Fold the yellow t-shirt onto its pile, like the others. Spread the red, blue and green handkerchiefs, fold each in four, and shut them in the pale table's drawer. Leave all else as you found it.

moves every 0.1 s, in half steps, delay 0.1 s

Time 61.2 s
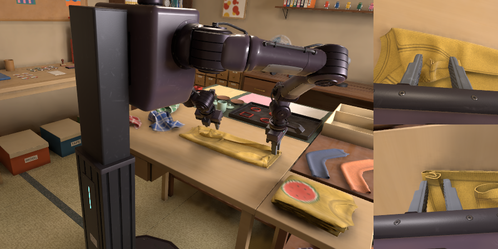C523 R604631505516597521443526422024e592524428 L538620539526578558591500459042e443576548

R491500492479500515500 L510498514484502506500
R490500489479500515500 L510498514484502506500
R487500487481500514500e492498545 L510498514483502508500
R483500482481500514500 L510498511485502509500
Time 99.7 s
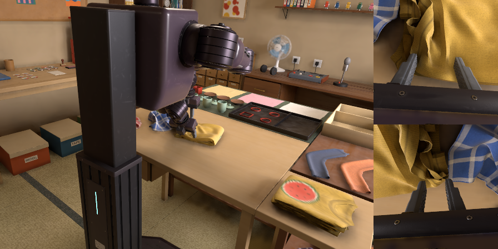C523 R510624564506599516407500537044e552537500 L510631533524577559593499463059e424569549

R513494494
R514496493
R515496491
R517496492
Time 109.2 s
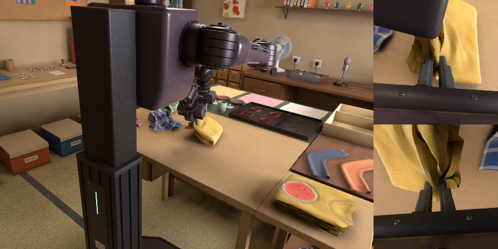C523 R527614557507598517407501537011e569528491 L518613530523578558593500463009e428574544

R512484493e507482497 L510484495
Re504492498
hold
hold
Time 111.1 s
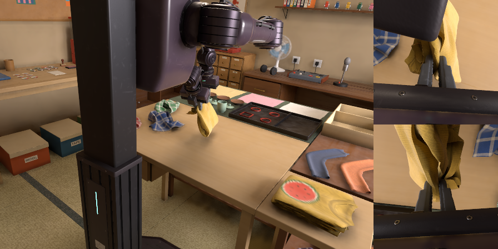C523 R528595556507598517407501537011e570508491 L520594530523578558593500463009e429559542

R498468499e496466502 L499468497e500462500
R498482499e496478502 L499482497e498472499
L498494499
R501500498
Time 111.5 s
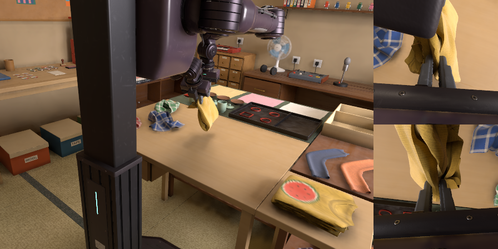C523 R528589556507598517407501537011e570503491 L520588530523578558593500463009e429552543

hold
hold
hold
hold
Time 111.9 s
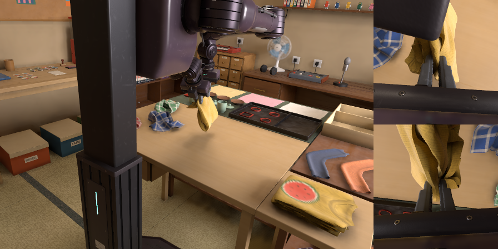C523 R529589556507598517407501537011e570503491 L520589530523578558593500463009e429553543

hold
hold
hold
hold
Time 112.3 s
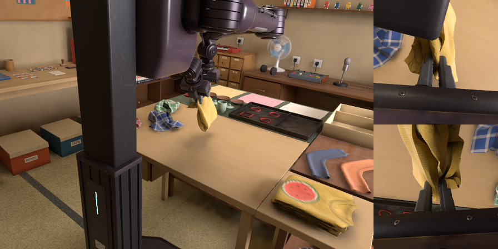C523 R529589556507598517407501537011e570503491 L520589530523578558593500463009e429553543

hold
B496499498
B485495491
B470490483
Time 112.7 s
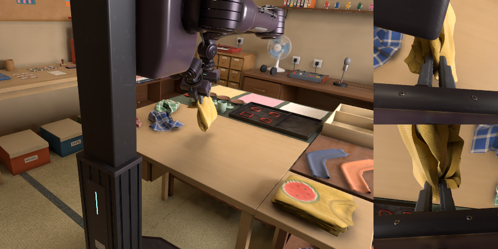C523 R529590555507598517407501537011e570503487 L520589529523578558593500462009e430553540

B457487476
B450485472
B447484470
B450484472
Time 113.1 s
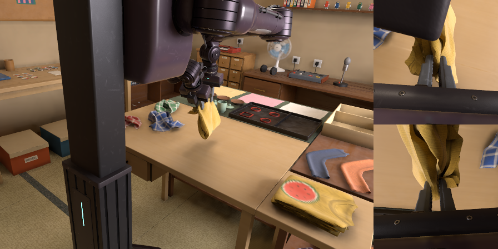C523 R531589529509598517410501544011e567503457 L520588503528578556590500455009e432552522

B457487476
B468490482
B482495489
B495495495
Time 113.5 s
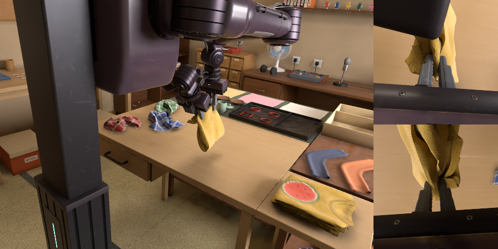C523 R532589507510598516413500550011e563503436 L519588482531578554586500450009e431553509

B502486495
B503474492
B502467490
B501470490
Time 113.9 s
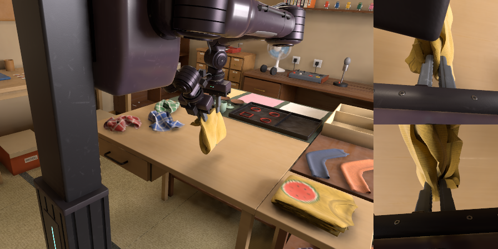C523 R539590503510598515414501552011e571503428 L526589479532579553585500448008e442553503

B500482494
hold
hold
B500501500
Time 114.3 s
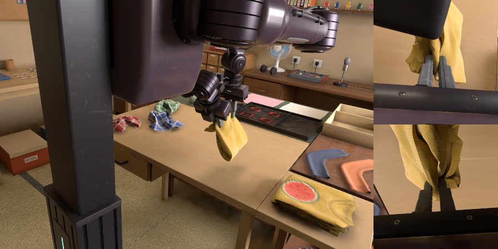C523 R547589494510598516415500553011e574503424 L533588470533578553585501447008e445553501

B500498499
R510498488502502501500 B500496499
L509498487 B501494498
B501493498
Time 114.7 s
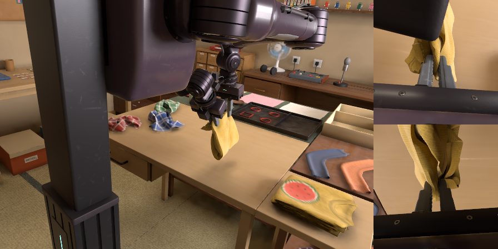C523 R547589495511598516416501554011e576503422 L533589471533578553584500446008e448553500

B500493498
B500494498
B501493498
R498498499 B501492497
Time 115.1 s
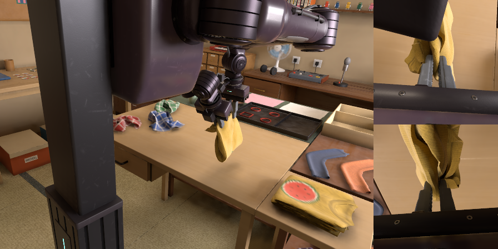C523 R550589492511598516416500554011e579503420 L536589468534578553584500446008e451553498

B500491497
B500491497
B500490497
B501490496
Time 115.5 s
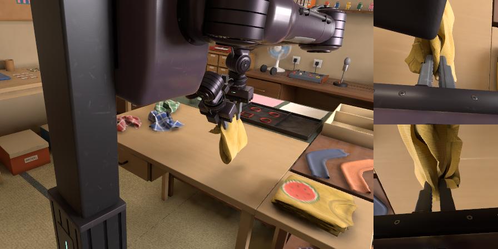C523 R554589489511598515417500555011e582503416 L540589465534578552584500445008e455553496

B501490497
B501490497
B500489497
B500489496
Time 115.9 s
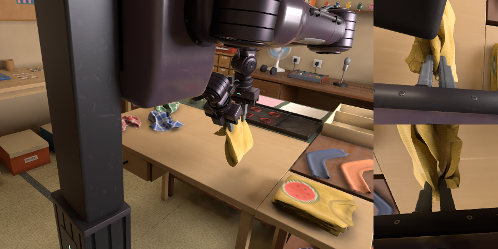C523 R558589485511598515417500556011e585503412 L544589461535578552583500444008e459553493

B500490496
B501490496
B501490497
B501490497
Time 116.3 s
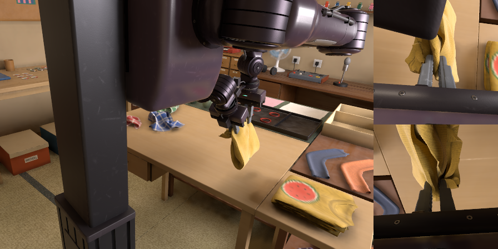C523 R563589481511598515418500557011e589503408 L548589457535578552582500443008e464553490

B500490497
B500491497
B500492497
B501492497
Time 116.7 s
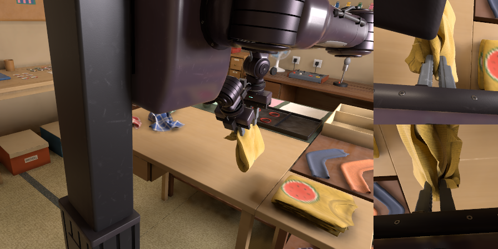C523 R567589477511598515418500558011e592503404 L552589454536578551582500443008e468553487

B501493498
B500494498
B500494498
B500495499
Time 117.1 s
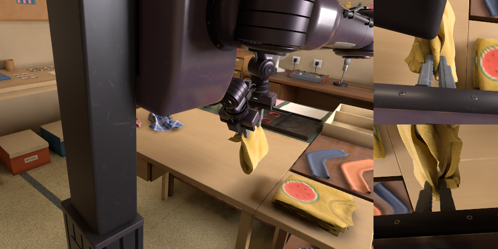C523 R570589475511598515419500558011e595503401 L555589451536578551581500442008e471553485

B500496499
B500497499
B501498499
hold
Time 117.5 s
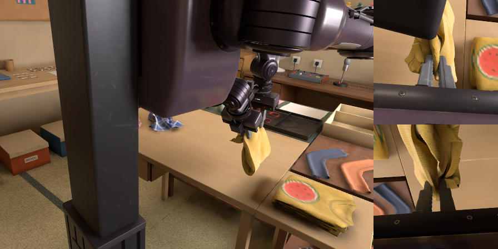C523 R571589473511598515419500558011e596503400 L556589450536578551581500442008e472553484

hold
hold
hold
hold
